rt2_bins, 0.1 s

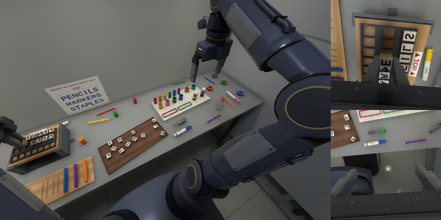R 336 -364 377, 0 0 -100, 0 -100 0, 110. L 558 426 137, 0 0 -100, 100 1 0, 23. Base. Camera 41 -36 648, 58 -30 -76, -46 -89 0

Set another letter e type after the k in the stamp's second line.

0 128 128 128 128 128 128 0 128 127 122 128 127 128 255 128 128 128
